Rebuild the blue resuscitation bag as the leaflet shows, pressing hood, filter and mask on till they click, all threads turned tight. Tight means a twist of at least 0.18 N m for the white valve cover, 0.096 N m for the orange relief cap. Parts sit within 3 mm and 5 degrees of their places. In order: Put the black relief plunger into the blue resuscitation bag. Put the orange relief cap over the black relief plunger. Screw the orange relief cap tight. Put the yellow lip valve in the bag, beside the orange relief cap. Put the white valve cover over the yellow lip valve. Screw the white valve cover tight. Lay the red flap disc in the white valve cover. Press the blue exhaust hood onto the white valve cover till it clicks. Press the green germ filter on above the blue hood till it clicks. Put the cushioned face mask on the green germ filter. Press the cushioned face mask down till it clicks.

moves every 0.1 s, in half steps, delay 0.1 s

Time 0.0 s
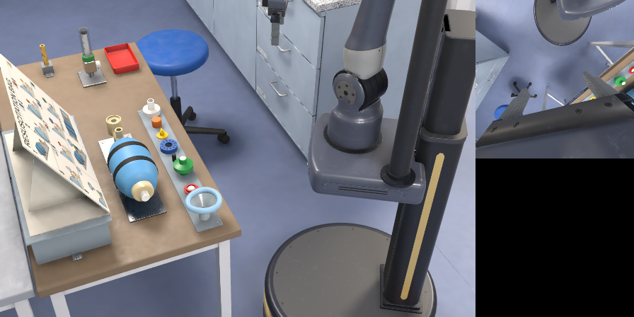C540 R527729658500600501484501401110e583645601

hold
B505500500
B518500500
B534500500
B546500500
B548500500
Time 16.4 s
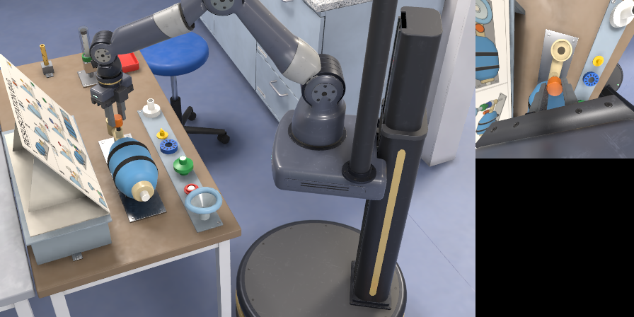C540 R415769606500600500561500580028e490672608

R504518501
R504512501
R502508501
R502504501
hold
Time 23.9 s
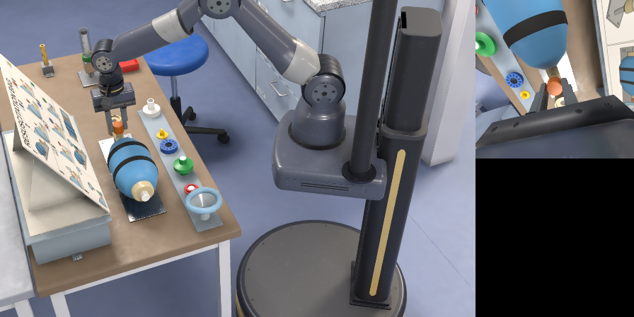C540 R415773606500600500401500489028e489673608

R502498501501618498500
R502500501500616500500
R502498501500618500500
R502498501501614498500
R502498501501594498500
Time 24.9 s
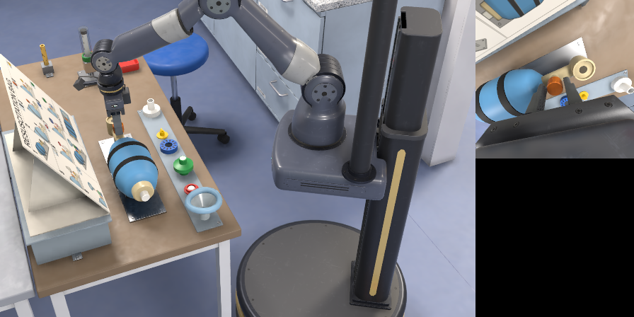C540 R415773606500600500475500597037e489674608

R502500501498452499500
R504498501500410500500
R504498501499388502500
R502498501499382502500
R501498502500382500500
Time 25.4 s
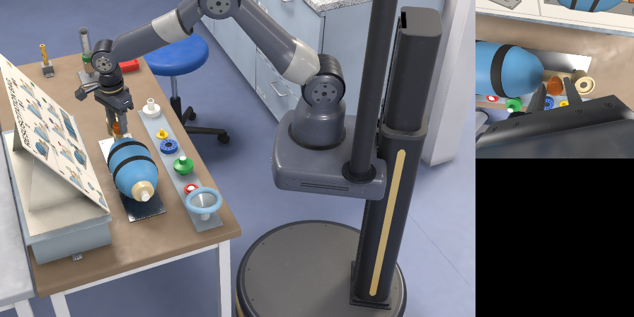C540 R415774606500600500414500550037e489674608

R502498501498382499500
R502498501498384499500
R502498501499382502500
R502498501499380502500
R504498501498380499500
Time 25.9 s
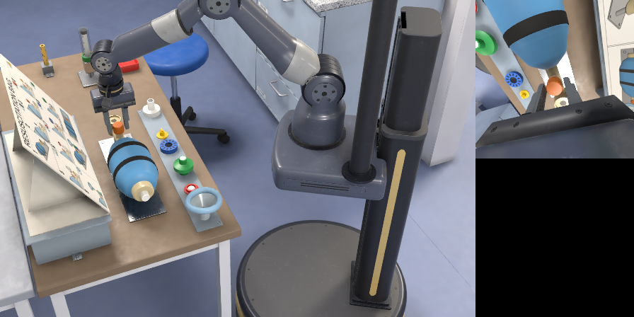C540 R415774606500600501416500445037e489674608

R501498502498382499500
R501500502499384502500
R502500501499382502500
R502498501500382500500
R502496501500382500500
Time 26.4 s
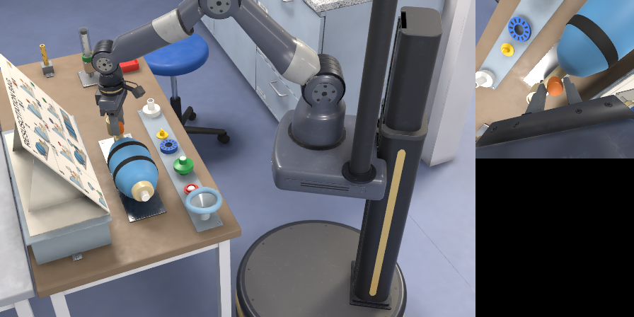C540 R415774606500600501512501401037e489674608

R502498501500382500500
R502498501498384501500
R502498501498396501488
R502498501500434500500
R502498501502474501500
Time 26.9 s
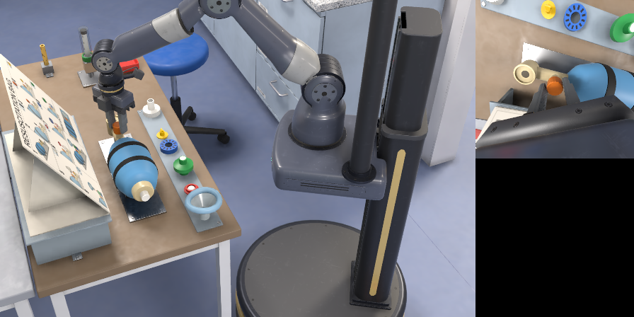C540 R415774606500600500585500448029e489673608

R502498501500496500500
hold
R502498501500500500495
hold
hold
R502498501500538500500
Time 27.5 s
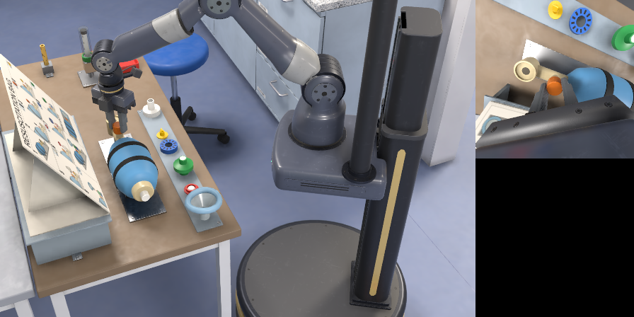C540 R415774606500600500588500452028e489673608

R502498501500576500500
R502498501500600500500
R502498501500612500500
R502500501502618501500
R502500501502620499500
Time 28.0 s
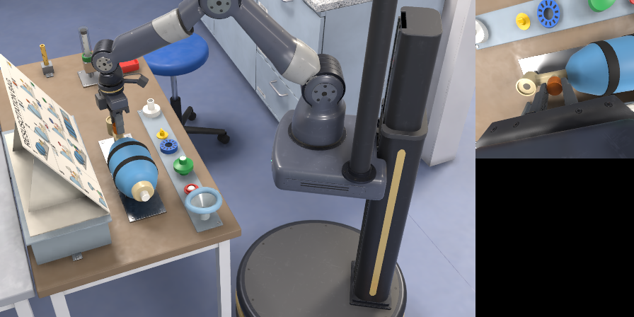C540 R415774606500600500527500404028e489673608

R502500501501618498500
R502500501500618500500
R502500501502620501500
R502500501500616500500
R502500501500616500500
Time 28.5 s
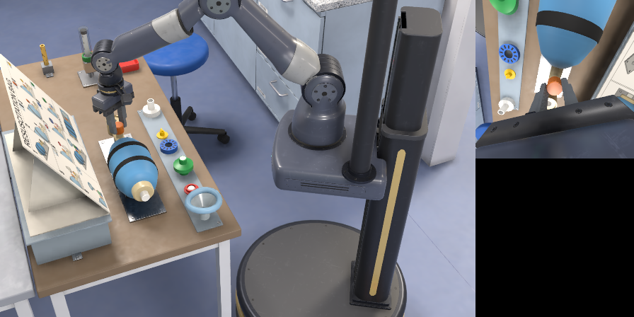C540 R415774606500600500425500433028e489674608

R502500501501618498500
R502500501501618498500
R502500501501616498500
R502500501501604498500
R502500501501594498500
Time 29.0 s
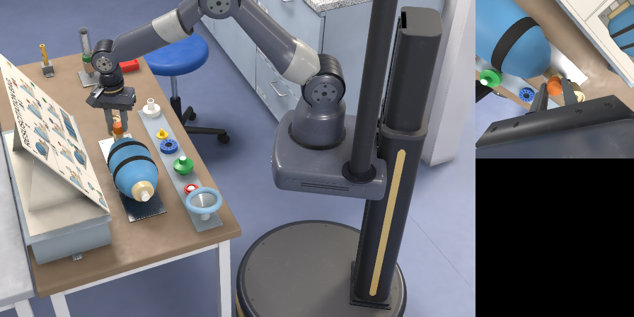C540 R415774606500600500406500535028e489674608

R502500501501584498500
R502500501501572498500
R502500501501558498500
R503500503501544498500
R504500501500526500500
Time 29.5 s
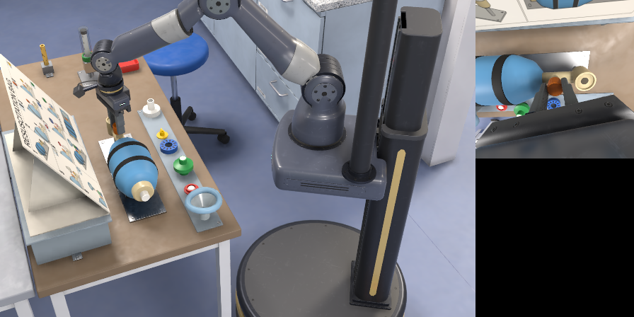C540 R415774606500600500444500583028e488674608

hold
hold
R504498501498500499500
R502498501498498499510
R502498501500498500509
hold
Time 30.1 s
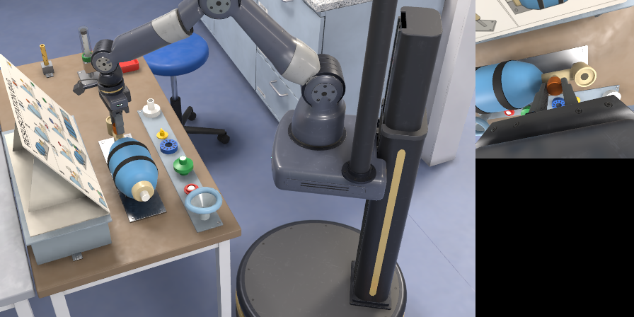C540 R415774606500600500452500588029e489674608

hold
hold
hold
R502474501
R505452504500496500500
R522454519500474500500
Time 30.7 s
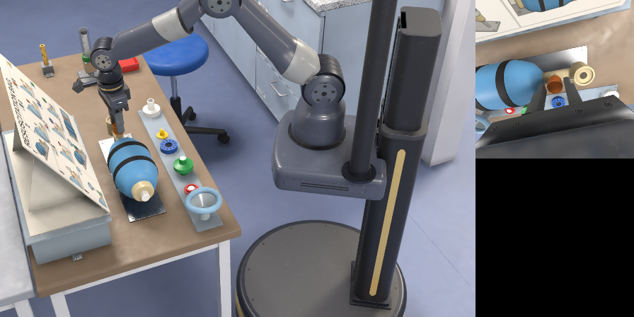C540 R415770606500600500452500588037e489673608

R539476538500446500497
R555512554498424499500
R564542560498410499500
R565558561500406500500
R564560560500404500500
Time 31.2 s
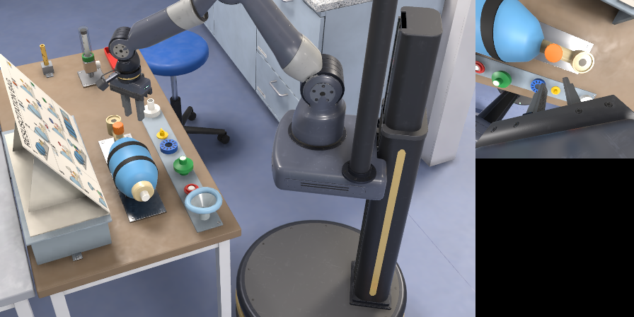C540 R428772618501600500410501543034e496666613

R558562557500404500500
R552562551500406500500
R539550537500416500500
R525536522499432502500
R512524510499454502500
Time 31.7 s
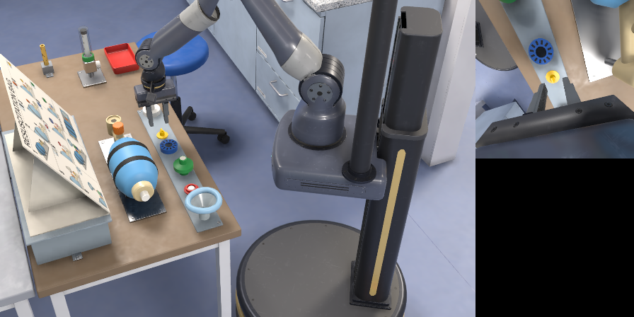C540 R440788631500600500408501462034e496667620

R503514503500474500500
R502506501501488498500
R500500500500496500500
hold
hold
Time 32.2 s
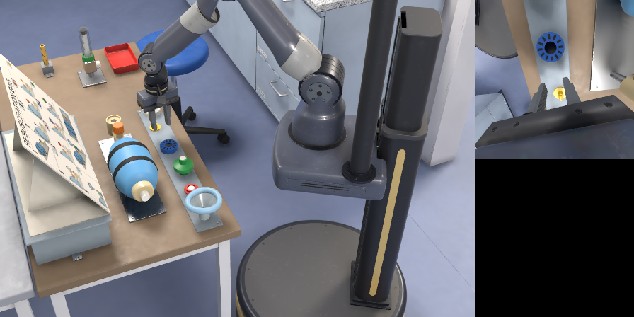C540 R441791632500600500416500446034e495669621

hold
R498492506500484500500
R495484511500464500500
R491486516500446500500
R488496519500432500500
R487502523500424500500
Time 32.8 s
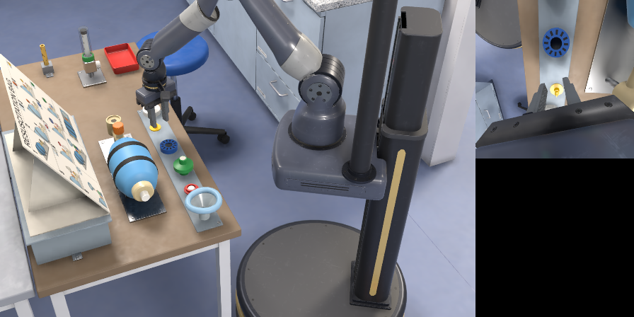C540 R439789634500600500436501423034e495669622

R487504523499422502500
R487506521499422502500
R488508519500424500500
R492506514500434500500
R495502511500448500500
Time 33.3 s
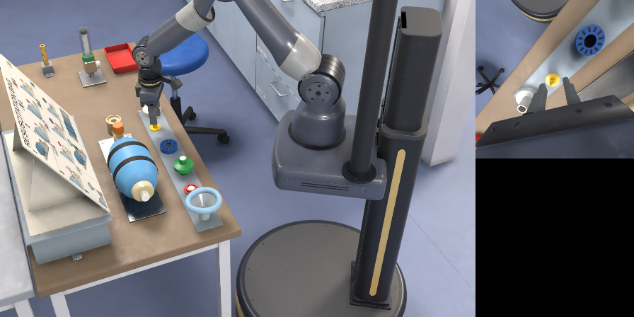C540 R436790639500600501497501400034e493671625

R498500506500466500500
R499500502500486500500
R502500501499496502500
hold
R502498501500500500500
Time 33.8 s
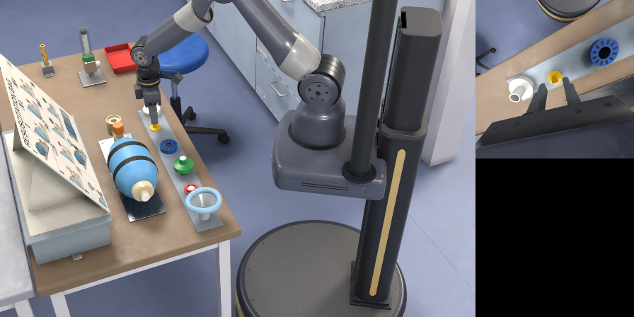C540 R435791641500600500524500403034e492672626

hold
hold
hold
R502510501500500500490
R502524501500502500500
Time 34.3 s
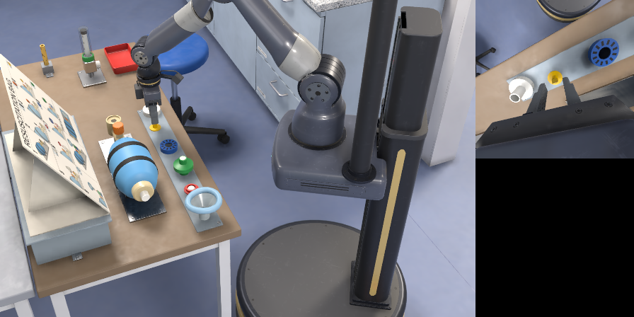C540 R435792641500600500524500403030e492673626

R502528501
R502526501
R502518501
R502510501
hold
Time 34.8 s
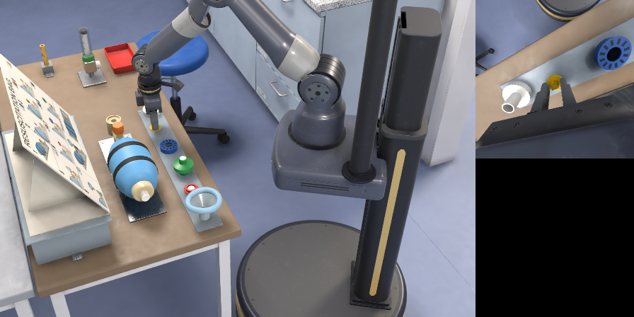C540 R435798641500600500523500403024e489676627

hold
R502500501500500500487
hold
hold
hold
hold
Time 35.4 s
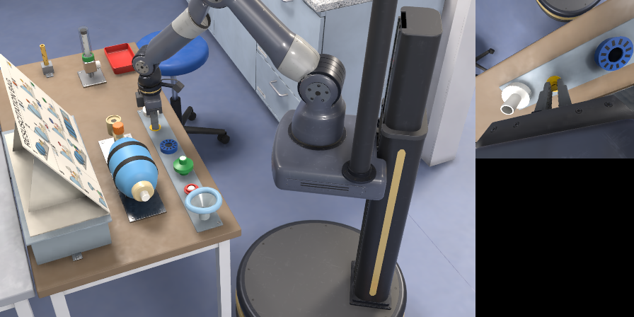C540 R435798641500600500523500403013e488676627

hold
R499474498
R492450491
R478436481
R466434473
R458434467
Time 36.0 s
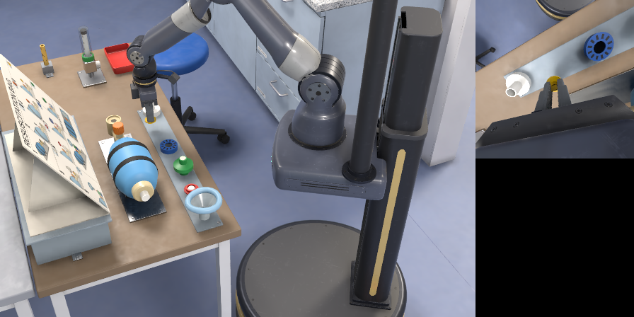C540 R430786637500600501523500403013e492672623

R455438462
R451442461
R449446460
R446454457
R445462455
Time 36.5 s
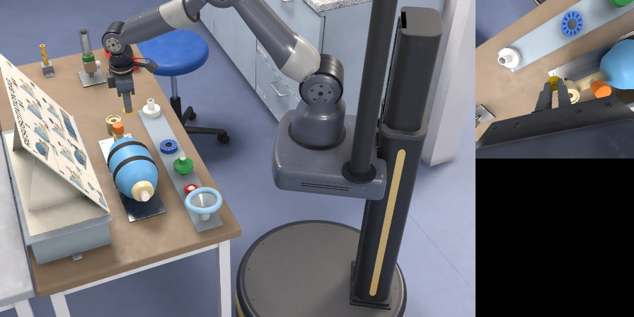C540 R416770626500600501523501403013e490673617

R456486464
R471506477
R488514490
R499510498
R502504501499500502500
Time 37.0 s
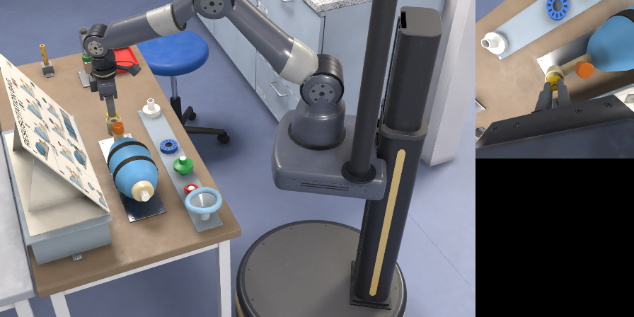C540 R409771620500600501523500403013e486677615

R502502501
hold
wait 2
R504500501500502500500
R506504502500504500500
R506508502
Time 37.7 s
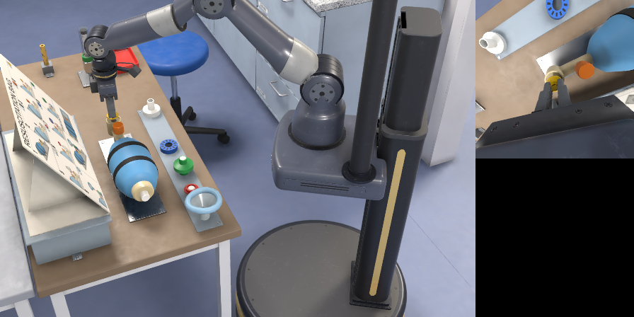C540 R409771620500600500522500402013e486677615

R504510501
R502510501
R502508501
R502508501
R502508501
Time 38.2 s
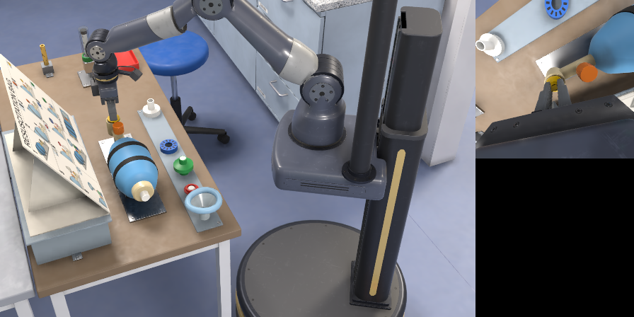C540 R410774620500600500521500402013e485678615

R502506501
hold
hold
R502498501500500500509
hold
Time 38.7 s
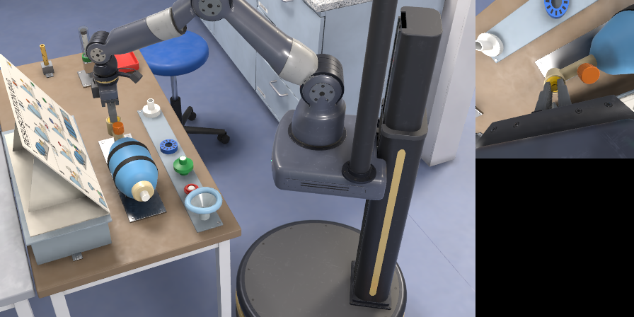C540 R410776620500600500521500402013e484679615

hold
hold
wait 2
R502474501
R503450505500498500500
R513446520499486502500
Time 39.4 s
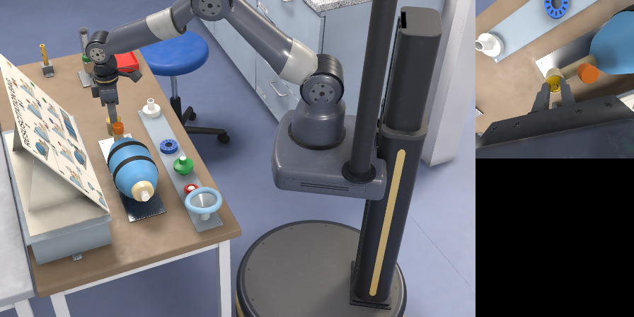C540 R410772620500600500521500402022e486677615

R523460542500470500520
R534486562500456500500
R541512574500446500500
R543524579500442500500
R543528581500442500500
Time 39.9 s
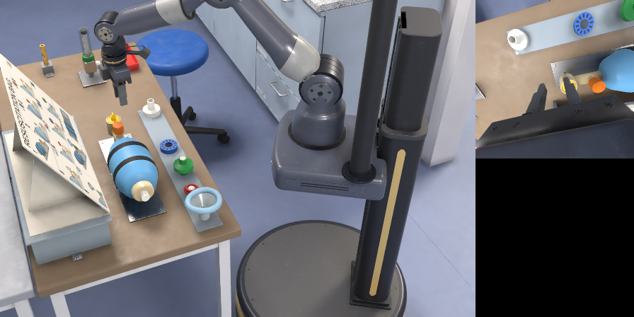C540 R417768635500600500554500416042e492672622

R543532579500440500500
R542534577500440500500
R541540574500442500500
R536542569500444500500
R526542547499446502500
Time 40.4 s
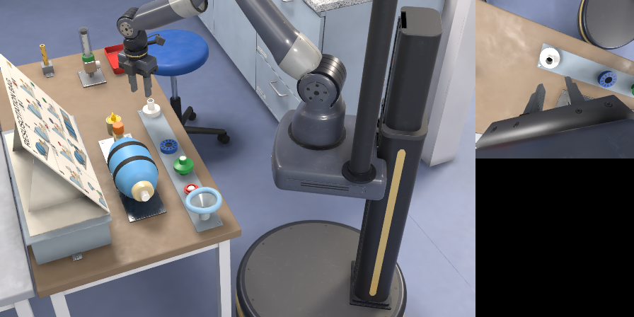C540 R428778656500600500590500457042e494673633

R513536520499454502500
R505526506502470501500
R502512501502484501500
R502504499500492500500
hold
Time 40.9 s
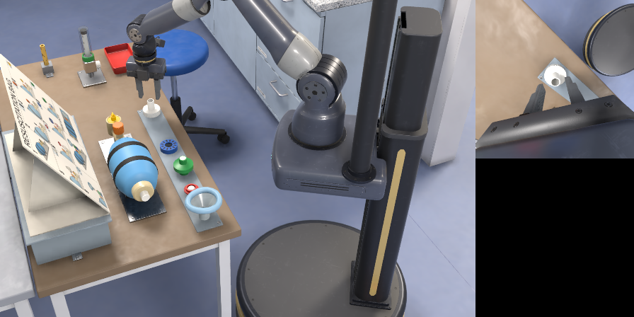C540 R430785661500600500599500487042e492676635

R502500501
hold
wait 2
R502514501500500500490
R502528501
R502534501
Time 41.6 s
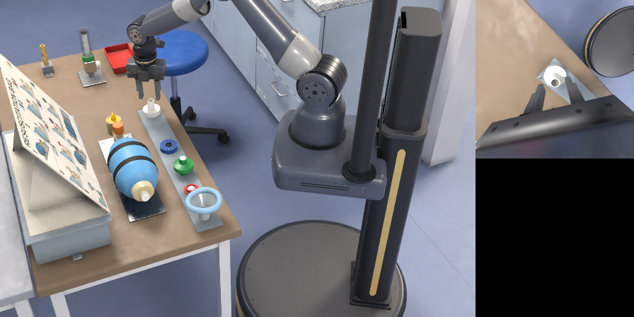C540 R430788661500600500599500487033e491677636

R502530501
R502522499
R502512501
hold
hold
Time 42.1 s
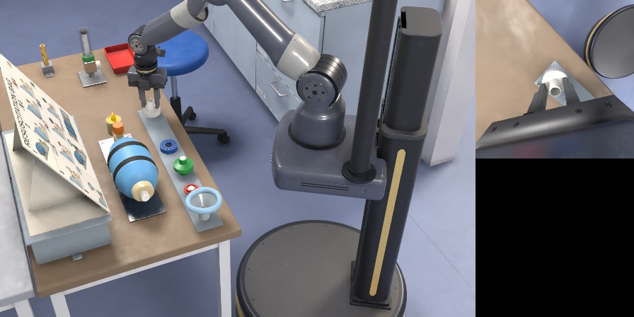C540 R430794661500600500599500487032e489680637

R502498499500500500482
hold
hold
hold
hold
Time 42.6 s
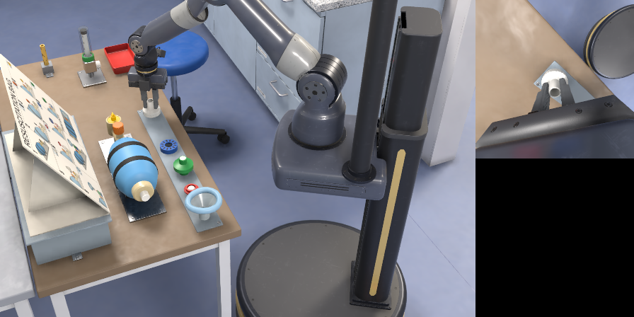C540 R430794661500600500599500487020e489680637

R500500500500500500492
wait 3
R501476498500492500500
R498450491500482500500
R488428471499464502500
R475418451500446500500
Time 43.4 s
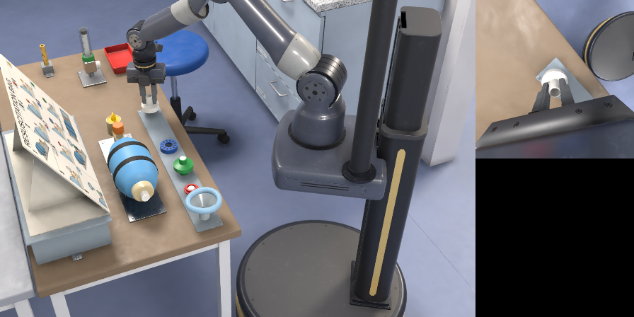C540 R430787659500600500600500497020e490678636

R464416431500436500500
R458424417500436500500
R455432405499436502500
R452438400499434502500
R456452410498436499500
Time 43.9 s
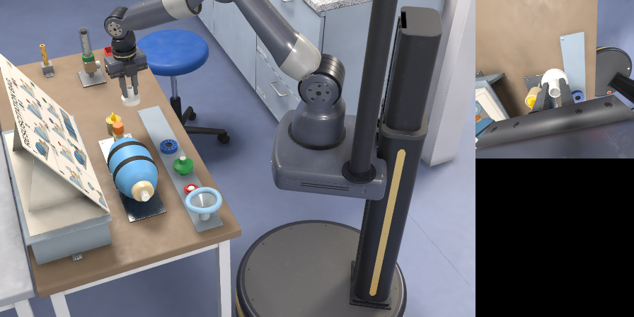C540 R417765635500600500581500559020e492671621

R459466419498438499500
R470484439498448499500
R482496461499460502500
R491504481499474502500
R499508496500488500500
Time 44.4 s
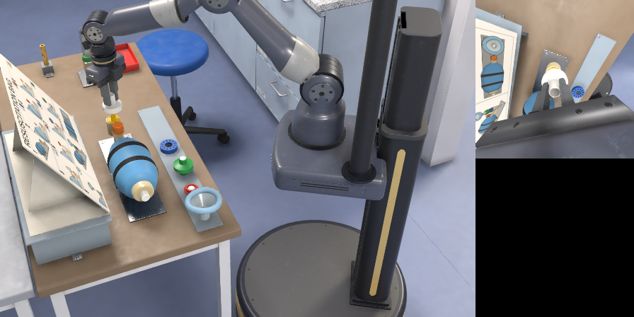C540 R410761620500600500548500588020e489674614

R502506501500494500500
hold
hold
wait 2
R501508502
R501518502
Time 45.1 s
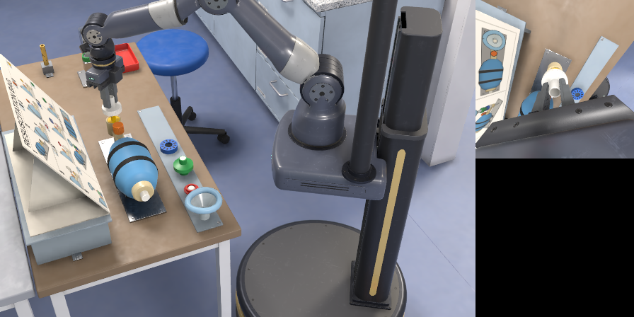C540 R409762620500600500545500589020e488675615

R501530502
R502534501
R502530501
R504522501
R504512501
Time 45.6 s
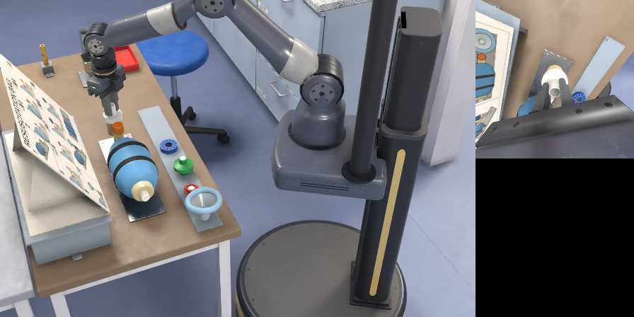C540 R409771620500600500545500589020e486677615

R502506501
R504502501
hold
hold
R504502501500542500500
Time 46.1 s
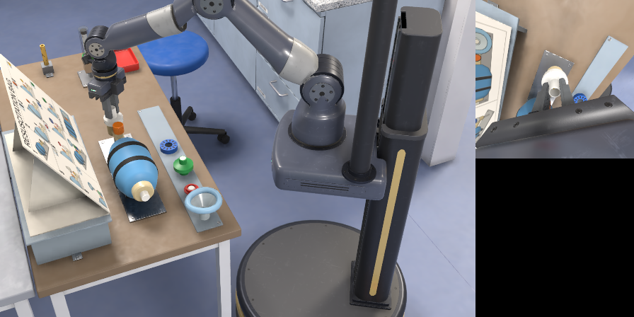C540 R409772620500600500545500589020e485677615

R502502501500586500500
R502502501500608500500
R502502501500618500500
R502502501500618500500
R502502501500618500500
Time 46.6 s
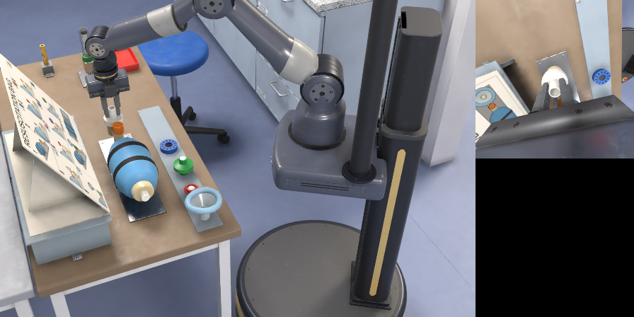C540 R409772621499600500599501514020e486677615

R502502501501618498500
R502500501501620498500
R502500501501622498500
R502500501501620498500
R502500501501620498500
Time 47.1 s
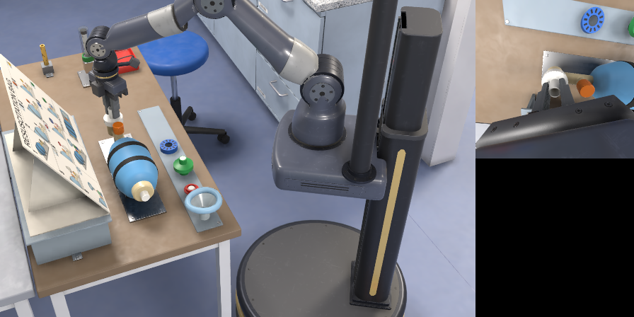C540 R410772620499600500556501417020e486677615

R502500501501618498500
R502500501501618498500
R502500501501618498500
R501500502501616498500
R501500502499616498500
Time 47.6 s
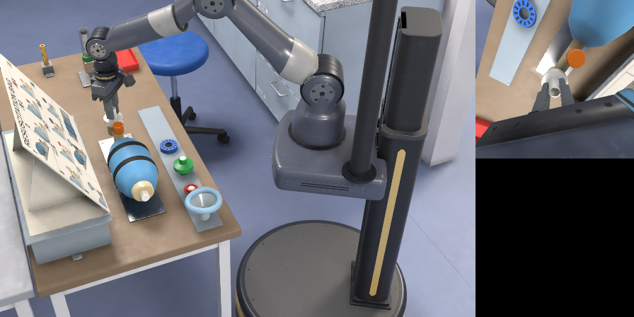C540 R410772620499600501451500413020e486677615

R501500502499618498500
R501500502499618498500
R501500502501618498500
R501500502501620498500
R501500502499618498500
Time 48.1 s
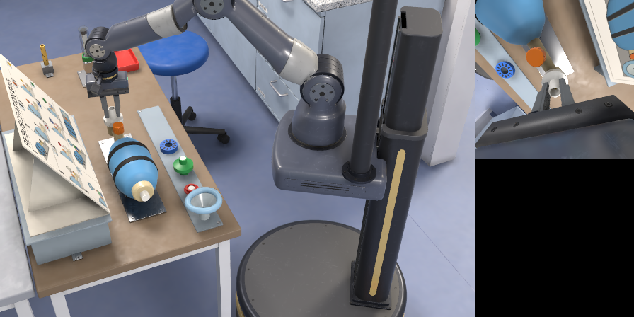C540 R409772620500600500400500505020e485677615

R501500502499616498500
R501500502501620498500
R501500502501618498500
R501500502499612498500
R503500503499600498510
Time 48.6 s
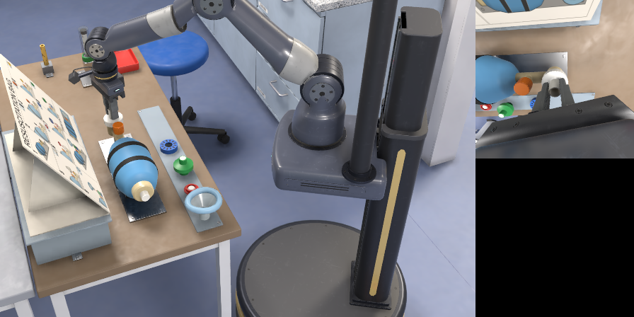C540 R409772620500600500458500591020e485678615

R503498503501560498508
hold
R502498501498504499500
R502500499498492499500
R502500501500450500500
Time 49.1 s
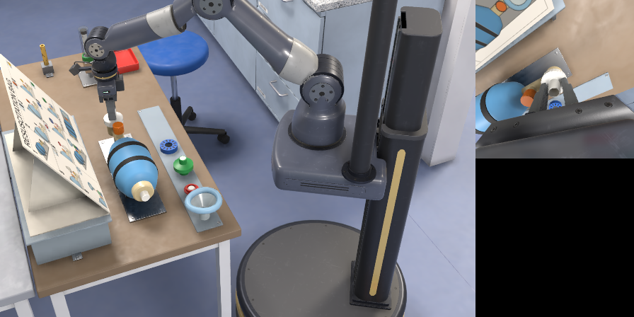C540 R409773621500600500482500598028e485678615

R502498501499406502500
R502498501499386502500
R504498501500384500500
R502498501500382500500
R502498501498380499500
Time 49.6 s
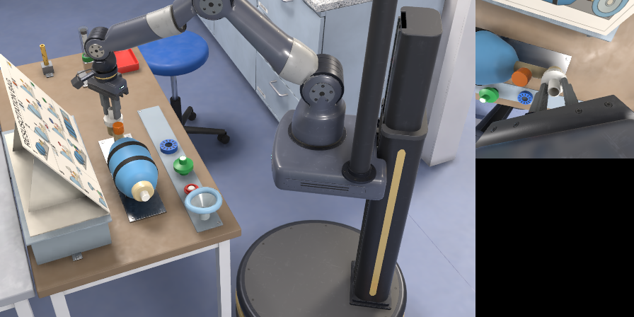C540 R409773621500600500407500538028e485678615

R502498501498380499500
R504498501498384501500
R504498501499382502500
R502498501499382502500
R500498500500382500500
